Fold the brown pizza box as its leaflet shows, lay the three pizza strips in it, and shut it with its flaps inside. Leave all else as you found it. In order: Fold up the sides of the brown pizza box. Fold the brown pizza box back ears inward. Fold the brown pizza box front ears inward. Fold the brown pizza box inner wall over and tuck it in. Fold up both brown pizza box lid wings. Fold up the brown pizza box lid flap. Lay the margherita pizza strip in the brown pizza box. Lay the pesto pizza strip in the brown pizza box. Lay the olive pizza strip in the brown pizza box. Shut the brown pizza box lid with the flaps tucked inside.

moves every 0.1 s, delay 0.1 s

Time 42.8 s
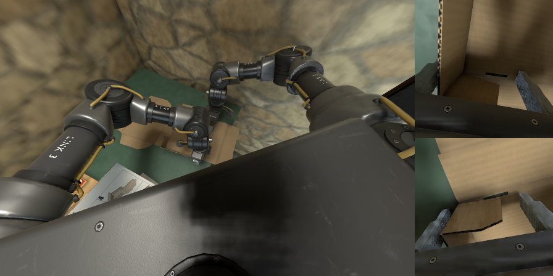C565 R508666346495599490468489406100e567576347 L493666303502599510532490594100e437573305 E481565

R502475507e501471508 L492495495499500500500
R502460502e503459509 L488499501
R510452496501500500500e512453507 L482501505498500500500
R522455490501500499500e523455503 L478502507497500501500
R540476482502500498500e536476497 L475502508497500501500
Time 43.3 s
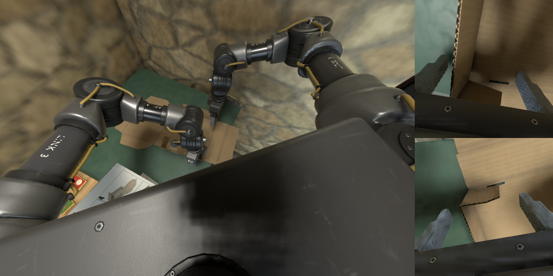C565 R512649348495600492468490406100e570560350 L487665302502600508532492594100e432572305 E481565

R555500477502500498500e546495491 L475502509497500501500
R562517476502500498500 L474502510497500500500
R561526478502500498500 L474502510497500500500
R555533480503500498500 L476502509497500500500
R546536483503500498500 L480502507497500501500
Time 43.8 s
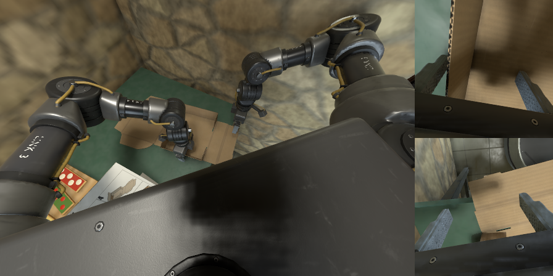C565 R540652337498600496467496406100e593557345 L473665307501600503532497595100e419570304 E481565

R529539489503500498500 L483501505
R509535498 L488501504499500500500
R499522501 L492501503
R498508501
hold
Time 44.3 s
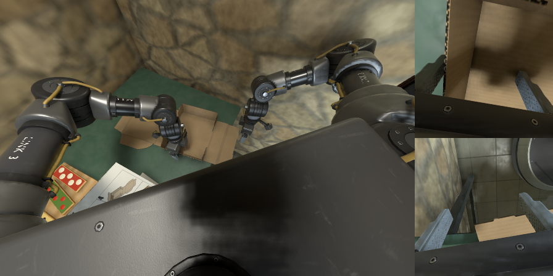C565 R550668333500600499468499405100e602568339 L467666310500600500532500595100e413569303 E481565

hold
hold
hold
R496500503500499500500 L497500502
R494501506 L495501503500499500504
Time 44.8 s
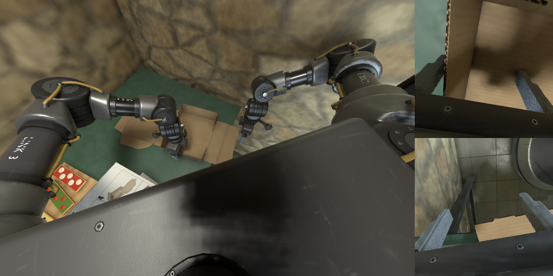C565 R550668334500600500468500405100e602568339 L466666310500600500532500595100e413569303 E481565

R493510506 L497505504
R493518503 L499509503
R493514502 L501510504e505505500
R492504503 L502509504500500500490e506503501
R494496502 L502509505
